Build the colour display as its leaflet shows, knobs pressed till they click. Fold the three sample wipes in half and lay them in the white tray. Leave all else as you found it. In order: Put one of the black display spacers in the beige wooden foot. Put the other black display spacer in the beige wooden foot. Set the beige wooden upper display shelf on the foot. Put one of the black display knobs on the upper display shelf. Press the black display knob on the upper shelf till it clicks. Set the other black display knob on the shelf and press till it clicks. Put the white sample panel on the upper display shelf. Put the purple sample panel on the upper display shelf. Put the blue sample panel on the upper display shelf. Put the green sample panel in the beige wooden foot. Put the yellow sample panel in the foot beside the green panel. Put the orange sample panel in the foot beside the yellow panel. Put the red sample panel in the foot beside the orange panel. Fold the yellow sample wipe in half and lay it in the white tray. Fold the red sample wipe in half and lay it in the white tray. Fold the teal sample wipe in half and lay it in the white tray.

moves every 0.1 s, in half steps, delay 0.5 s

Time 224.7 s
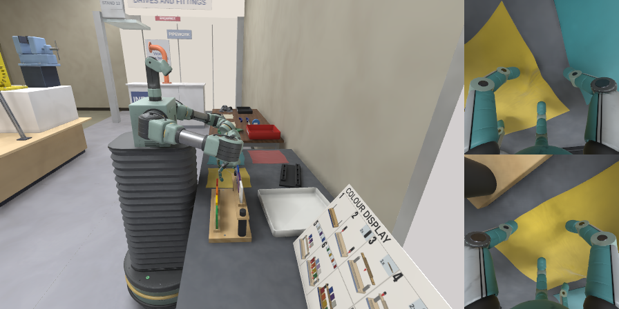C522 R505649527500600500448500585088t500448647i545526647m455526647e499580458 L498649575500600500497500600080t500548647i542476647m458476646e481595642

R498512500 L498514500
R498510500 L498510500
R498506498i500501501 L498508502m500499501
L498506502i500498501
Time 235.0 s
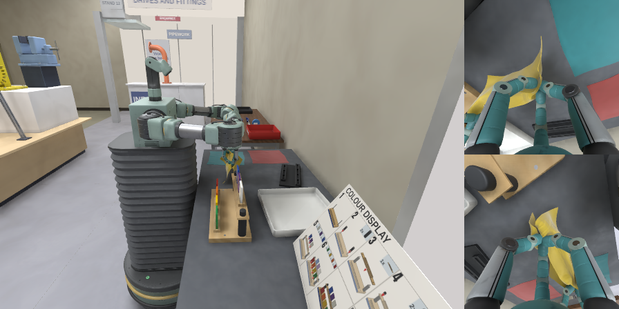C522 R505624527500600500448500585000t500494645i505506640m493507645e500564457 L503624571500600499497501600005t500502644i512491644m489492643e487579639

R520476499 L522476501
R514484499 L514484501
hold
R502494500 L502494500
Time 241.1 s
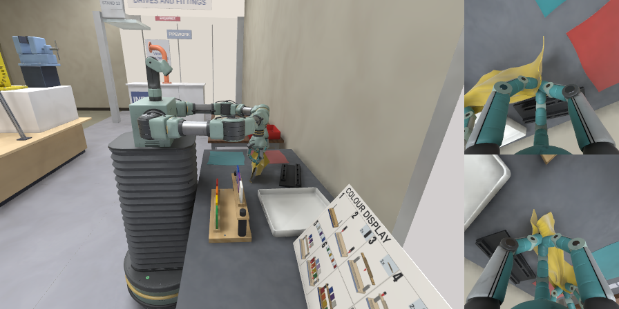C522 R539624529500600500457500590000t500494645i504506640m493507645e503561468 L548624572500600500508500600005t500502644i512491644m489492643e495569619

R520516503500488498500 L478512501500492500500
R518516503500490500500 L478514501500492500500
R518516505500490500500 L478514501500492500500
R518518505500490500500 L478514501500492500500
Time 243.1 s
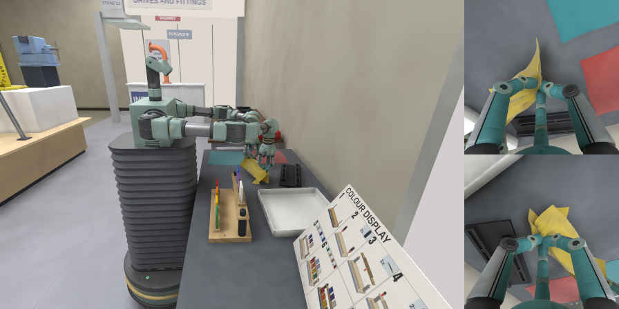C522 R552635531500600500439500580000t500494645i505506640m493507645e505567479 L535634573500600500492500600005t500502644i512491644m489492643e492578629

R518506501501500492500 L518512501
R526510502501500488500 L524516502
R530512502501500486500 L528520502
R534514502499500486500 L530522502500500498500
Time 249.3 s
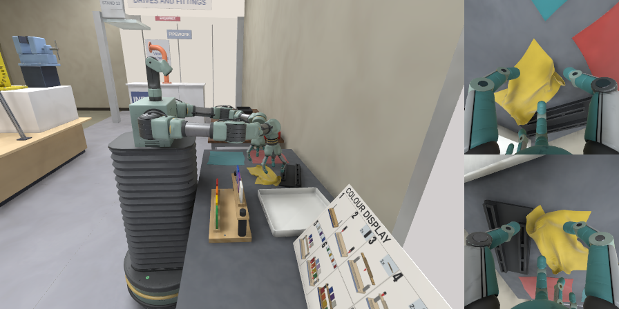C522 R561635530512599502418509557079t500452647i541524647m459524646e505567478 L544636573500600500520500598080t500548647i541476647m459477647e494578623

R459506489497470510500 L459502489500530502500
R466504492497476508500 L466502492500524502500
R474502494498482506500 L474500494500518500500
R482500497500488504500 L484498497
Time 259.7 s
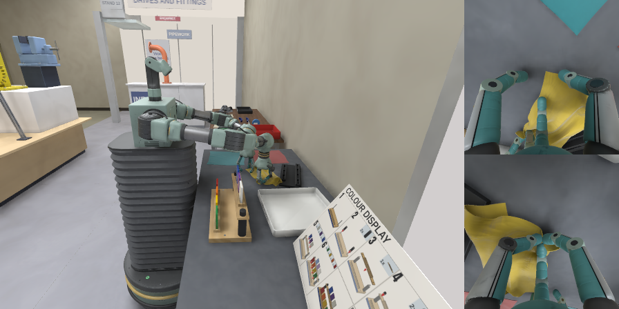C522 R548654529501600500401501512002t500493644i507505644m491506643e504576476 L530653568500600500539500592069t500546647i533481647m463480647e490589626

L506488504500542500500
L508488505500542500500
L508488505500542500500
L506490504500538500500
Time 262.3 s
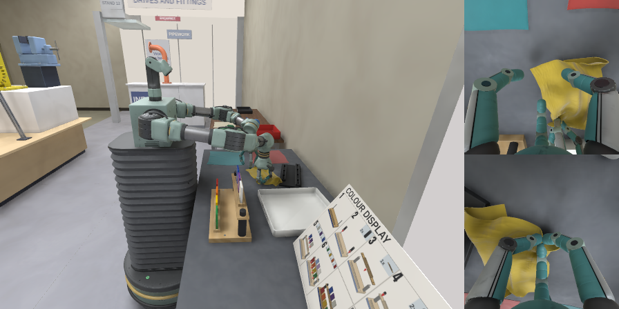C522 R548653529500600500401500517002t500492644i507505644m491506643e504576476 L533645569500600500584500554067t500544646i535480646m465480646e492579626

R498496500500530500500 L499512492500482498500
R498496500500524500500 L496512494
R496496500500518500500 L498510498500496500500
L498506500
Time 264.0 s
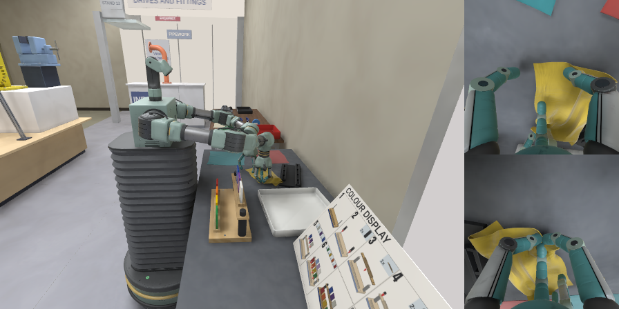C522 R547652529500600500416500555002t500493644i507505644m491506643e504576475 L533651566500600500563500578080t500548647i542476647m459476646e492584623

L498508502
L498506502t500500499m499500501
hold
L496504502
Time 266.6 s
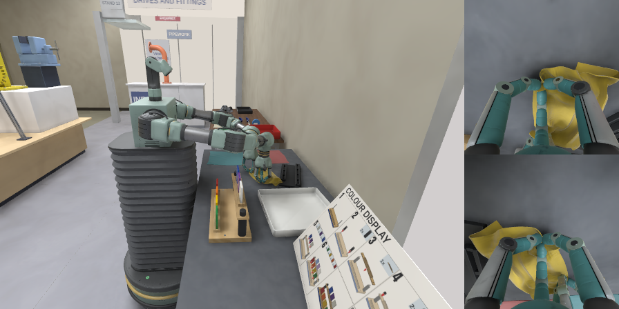C522 R547652529500600500416500555002t500493644i507505644m491506643e504576475 L534654563500600500563499578008t500512642i509495642m488493642e493586620

Lt500492496i489506493m510506494
Lt500487493i483510488m517510489
Li482510488
Lt500487493
L496502498
Li483510488
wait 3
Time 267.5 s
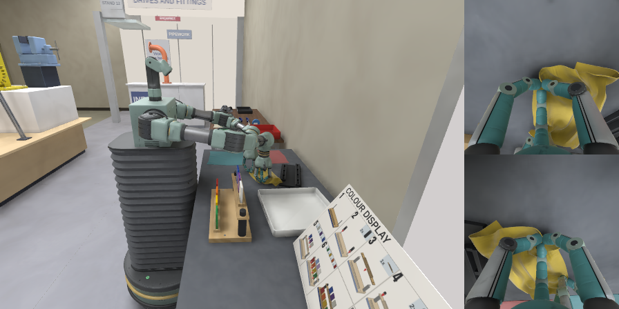C522 R547652529500600500416500555002t500493644i507505644m491506643e504577475 L535654563501600500563499578003t500508644i507496643m490494643e493586620

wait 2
R498484500 L498490500
R498470500500498500500 L500474502498502500500
R498448500500496500500 L504450504498504500500
R498430500500494500500 L508428507498504500500t500486492i483510488m517510489
R500418500500494498500 L511416511500506500500
R504414502500494498500 L515412513500508502500
R506414504500494500500 L521412513500512502500
R508414507500492500500 L525414514500512500500
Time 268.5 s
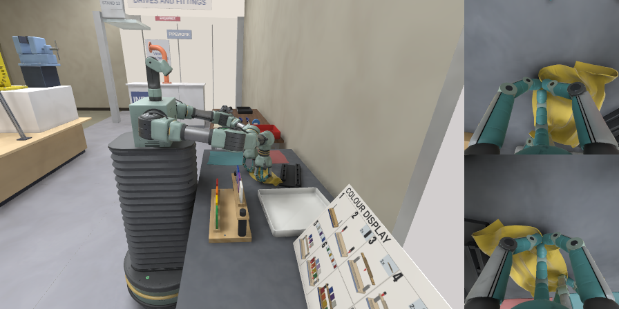C522 R548650529500600500416500555002t500493644i507505644m491506643e504576475 L535652563500600500563500577003t500508644i507496643m490494643e493586620

R510414507 L527414514500512500500
R510414507500494500500 L527416516500512500500
R510414507500494500500i481488487 L529414516500512500500
R510414505500494500500 L527414516500512500500
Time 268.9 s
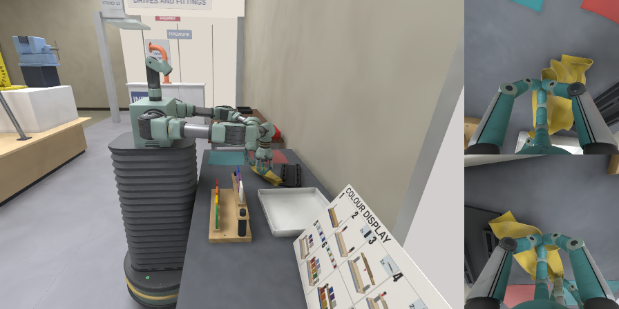C522 R548638529500600500414500552002t500493644i507505644m491506643e504568474 L537640565500600500566500575003t500508644i507496643m490494643e494578621

R510414505500492500500 L527414514500512500500
R510414505500492500500m517490489 L525414514500514500500
R508414505t500515491i481488486 L523414514500512500500
R506414504500494500500 L521412511500512498500
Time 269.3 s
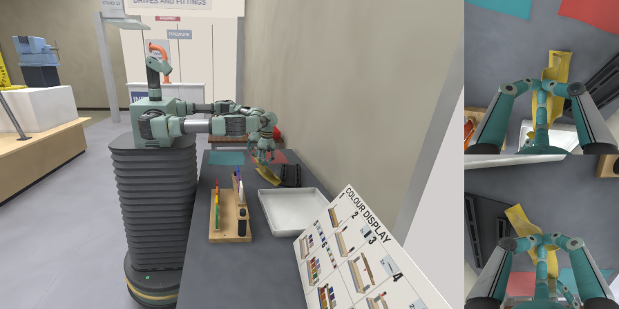C522 R550625530500600500413500549002t500493644i507505644m491506643e504560475 L542626567500600500571501570003t500508644i507496643m490494643e495568621

R504412502 L517410509500510498500
R504412502498494500500 L514410507500508498500
R502412502 L510410507500508500500
R502416502500494500500 L508410507500508500500
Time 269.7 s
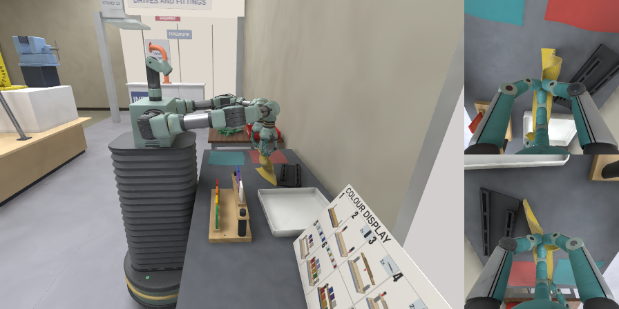C522 R552610531500600500411500545002t500492645i507505644m490505643e504549479 L547612570499600499576501565003t500508644i507496643m490494643e495556618

R500422502 L506416506500508500500
R500430500500496500500 L506426504500506500500
R500444500 L504442502502506500500
R498456500 L502456502i483510488
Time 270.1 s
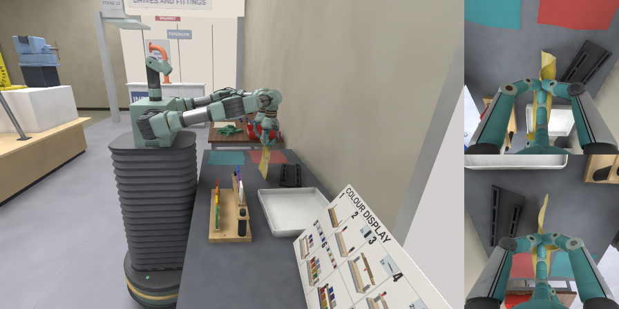C522 R553598532500600500410500543002t500492645i507505644m490505643e502543481 L550600571500600499579500561003t500508644i507496643m490494643e495549616

L500472502
hold
hold
L496496502
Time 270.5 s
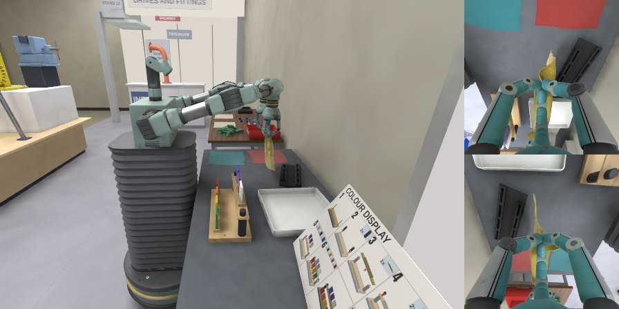C522 R554586532500600500409500540002t500492645i507505644m490505643e500535485 L551587572500600499582501558003t500508644i507496643m490494643e493540612

hold
R496496498
hold
hold
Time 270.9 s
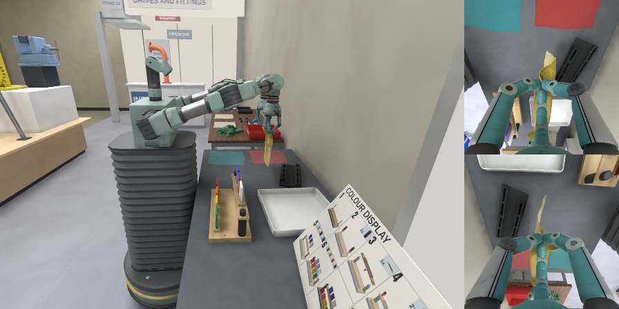C522 R554582532500600500408500540002t500492645i507505644m490505643e499532488 L552583572500600500582500557003t500508644i507496643m490494644e493536609

hold
R496498500
B500498500
B500493500
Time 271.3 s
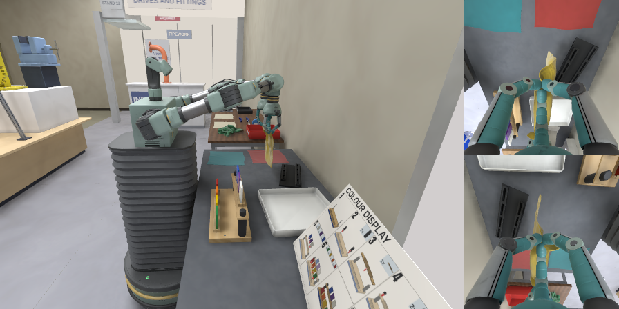C522 R554582532500600500408500540002t500492645i507505644m490505643e499532488 L552583572500600500582500557003t500508644i507496643m490494643e493536609

B499483500
B499472500
B498462500
B498454499
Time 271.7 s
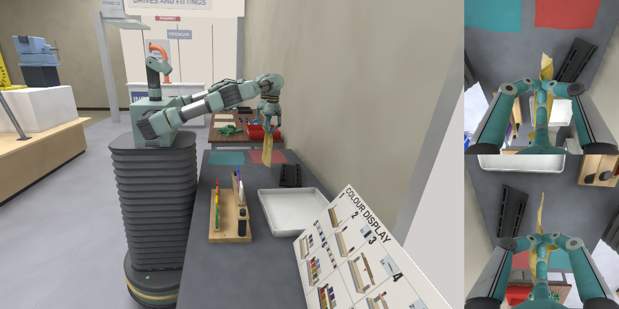C522 R554582532500600500408500540002t500492645i507505644m490505643e499532488 L552583572500600500582500557003t500508644i507496643m490494643e493536609

B497447499
B497442500
B497438500
B497435500
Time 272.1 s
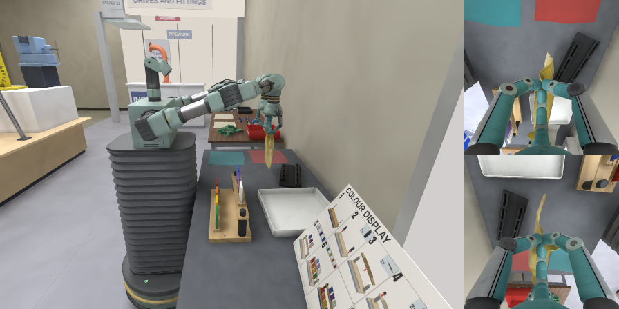C522 R555582525500600499408500540002t500492645i507505644m490505643e500532481 L552583565500600499582501557003t500508644i507496643m490494643e493536602

B497434499
B497435499
B498437499
R496498500 B498441500
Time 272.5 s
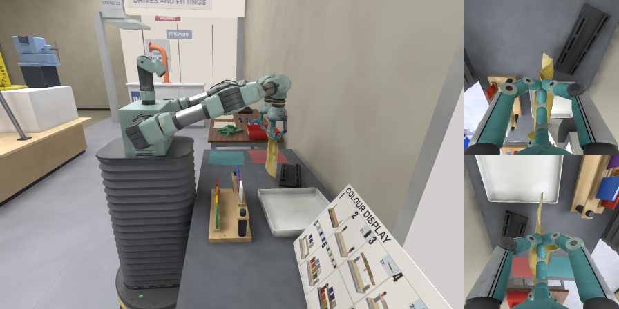C522 R555582497500600500408500540002t500492645i507505644m490505643e500532452 L553582536500600500582500557003t500508644i507496643m490494643e493536573

B498447500
B497454500
B498462500
B499471500
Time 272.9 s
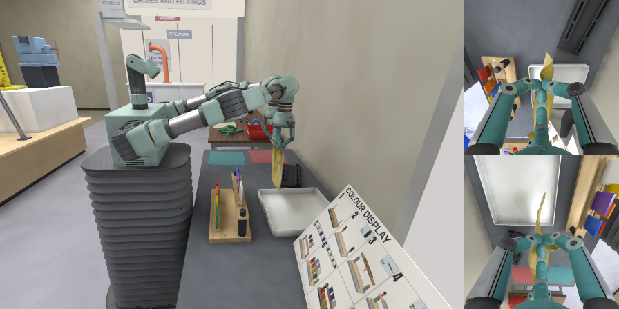C522 R556582467500600500409500540002t500492645i507505644m490505643e501532424 L553582507500600500583500557003t500508644i507496643m490494643e494536545

B499481500
B499492500
hold
hold
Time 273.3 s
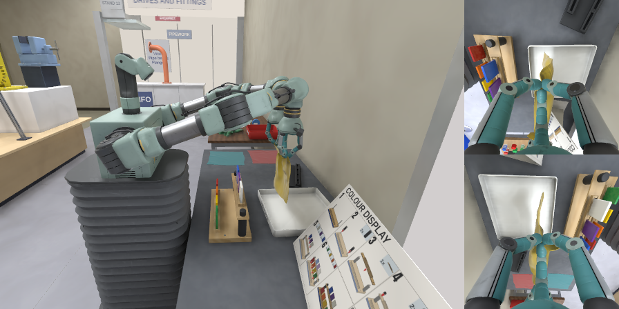C522 R556582449500600500409500540002t500492645i507505644m490505643e501532408 L554583488499600500582500557003t500508644i507496643m490494643e495536529

hold
hold
hold
hold
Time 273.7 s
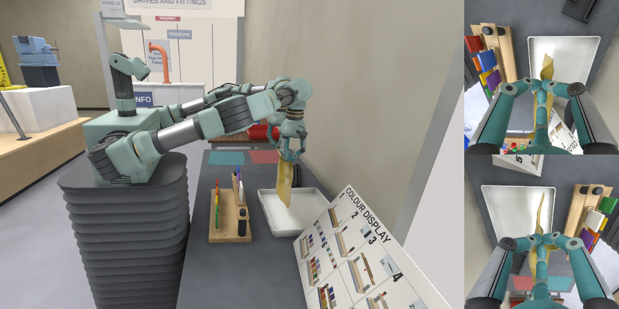C522 R556582442500600500409500540002t500492645i507505644m490505643e501532399 L554583482500600500583500556003t500508644i507496643m490494643e495536520

hold
hold
hold
L496498502
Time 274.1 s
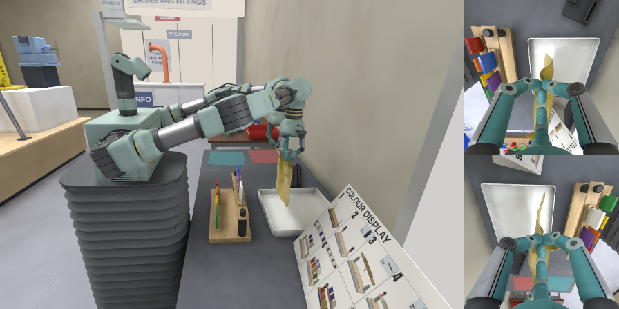C522 R556582443500600500409500540002t500492645i507505644m490505643e501532399 L554583483500600500582500557003t500508644i507496643m490494643e495536520

hold
hold
R494504498500502498500 L494502498
R492514497500504498500 L490506495500498498500
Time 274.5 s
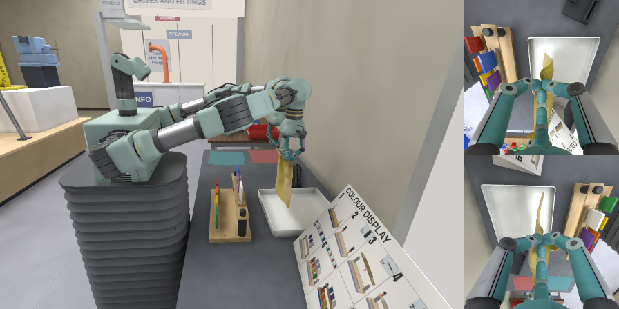C522 R556582443500600500409500540002t500492645i507505644m490505643e501532399 L554583482500600500583500557003t500508644i507496643m490494643e495536520

R492526495500506498500 L486512493
R490536493500508496500 L485518491500496496500
R491540491500508496500 L483522491500496496500
R489542491500510494500 L483522489500496494500
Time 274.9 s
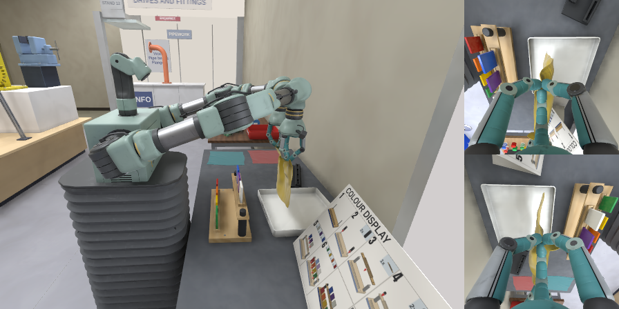C522 R556582443500600500409500540002t500492645i507505644m490505643e501532399 L554583483500600500582500557003t500508644i507496643m490494643e495536520

R489542491500510494500 L483522489500496494500
R489544491500510494500 L483522489500496494500
R491544491500510496500 L483522489498496496500
R490544493500510496500 L483524489498494496500
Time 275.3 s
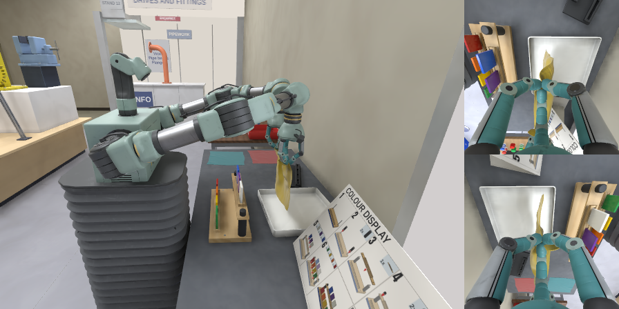C522 R556586442501600500410501544002t500492645i507505644m490505643e502534396 L552585481501600500582499558003t500508644i507496643m490495643e495537522

R490546493500510494500 L483528489498494494500
R490544493500510494500 L483534489500494494500
R492546495500508494500 L487538489501494492500
R496544498502506494500 L490540493
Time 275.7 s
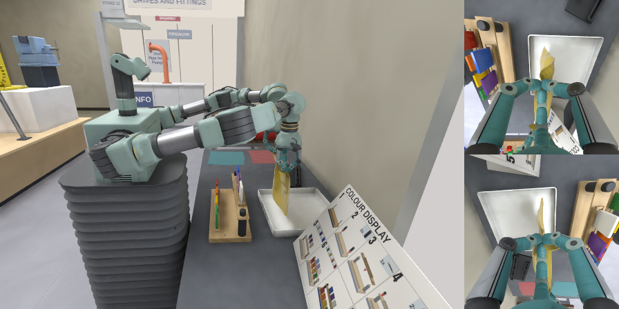C522 R554593441504600500413504548002t500492645i507505644m490505643e502538390 L550589480504600500580496560003t500508644i507496643m490495643e495540525

R504544498501504492500 L500540496501496492500
R510542501501502492500 L508540501501498492500
R518536501501502492500 L518536501499498492500
R524534502501502492500 L526534504499500492500
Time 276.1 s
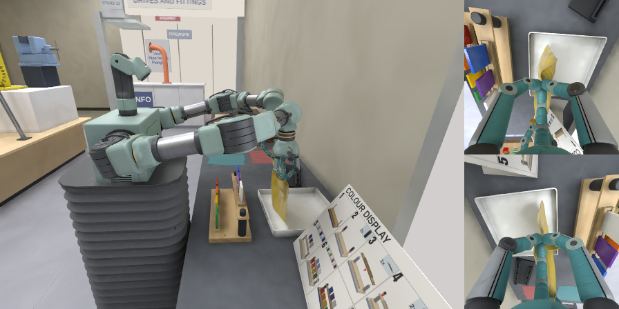C522 R554601440507600500415506553002t500492645i507505644m490505643e503543386 L548594478507600500578494562002t500508644i507496643m490495643e495544528

R528530502501502490500 L530530502501500492500
R528530502501502490500 L532530502501500492500
R530530502501500490500 L530530502501500492500
R530528502501500490500 L532528502501500492500
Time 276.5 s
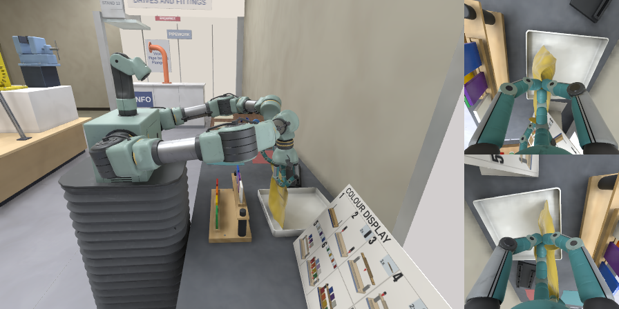C522 R555609439511599500417509555002t500492645i507505644m490505643e504548384 L549601477512599501577491564002t500508644i507496643m490495643e496549530

R530528502501500490500 L532528504501500492500
R530528502501502490500 L532530504501500492500
R530528502501502492500 L532530504501500492500
R530530502501502492500 L532530502501500490500
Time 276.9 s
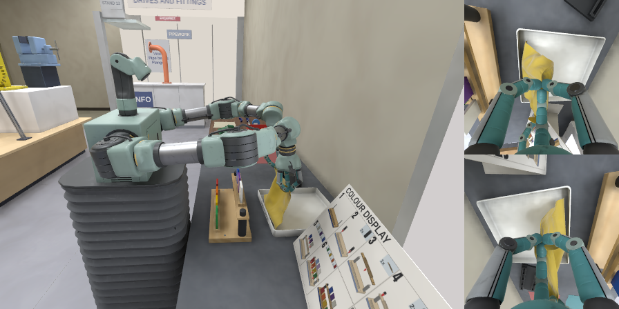C522 R560614440516599500418513556002t500492645i507505644m490505643e505552385 L555607477516599500576488564002t500508644i507496643m490495643e497553529

R530530502501502490500 L530528502
R530528502501500490500 L530528502501500492500
R528528502501500490500 L532528502501500492500
R528528502501500490500 L532530504501500490500
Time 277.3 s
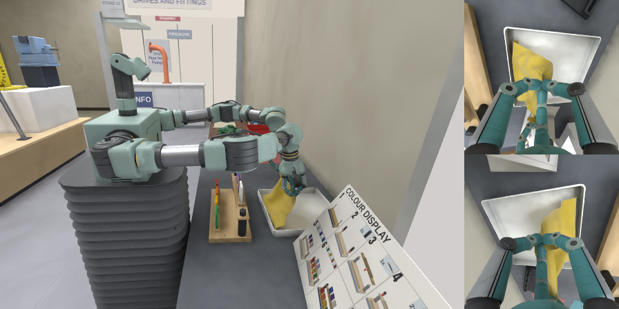C522 R565618440521598501419517556002t500492645i507505644m490505643e506555386 L560611478519598501576485564002t500508644i507496643m490495643e498556527

R528530502501502490500 L532528502499500490500
R530530502501502490500 L530528502499500492500
R530528502501502490500 L530530502501500492500
R530528502501502492500 L532528504501500492500
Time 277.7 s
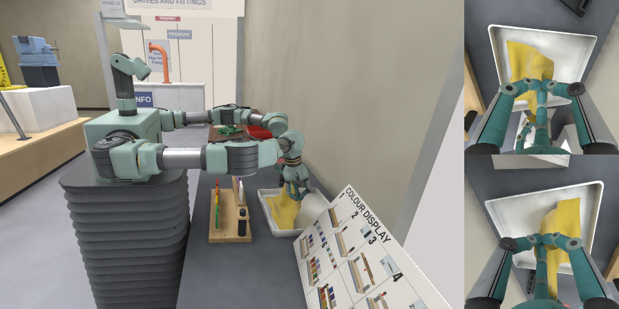C522 R570624441525597501420520557002t500492645i507505644m490505643e506559389 L565616478523597501575482564002t500508644i507496643m490495643e498559525

R530528502501500492500 L532530504501500492500
R528528502501500490500 L532528504501500492500
R524528502 L528526504501500492500
R522522501501502492500 L524522502501500492500
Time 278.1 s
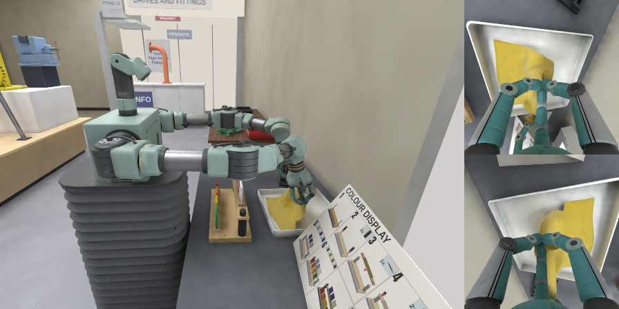C522 R576629441530595501422524557002t500492645i507505644m490505643e507563391 L571621479527596501574479564002t500508644i507496643m490495643e499564523

R518518501500502494500 L518518501
R512512501 L512512501
R506506500498500496500 L506506502500500496500
hold
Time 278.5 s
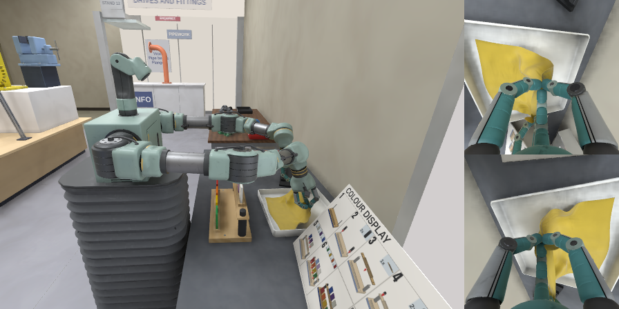C522 R582634441534594501423527558002t500492645i507505644m490505643e507569395 L577627479532595501573475564002t500508644i507496643m490495643e500568518

L498498500500500498500
hold
Lt500486492
hold
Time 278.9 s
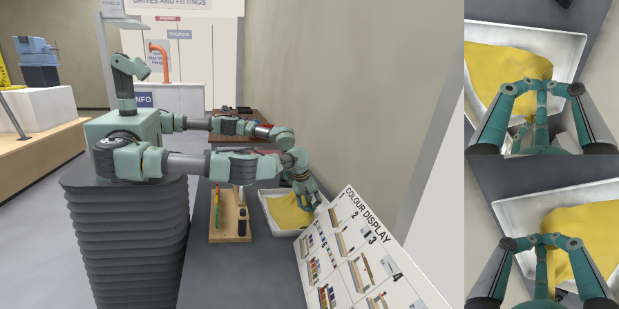C522 R585637442537593501424529558002t500492645i507505644m491505643e507571398 L581629479534594501572473564002t500508644i507496643m490495643e500570516

Lm519509488
hold
L494496502
hold
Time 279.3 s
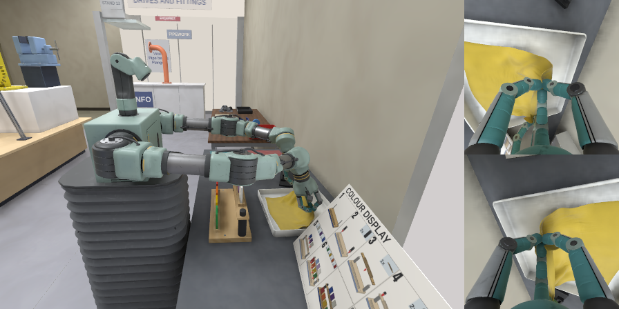C522 R585637442538593501424530558002t500492645i507505644m491505643e507571398 L581630479535594501572473564000t500507644i505498642m489495643e500571516

L494496502
hold
hold
R492498499 L490498499500500502500
R488500497500498502500 L484502499500498504500
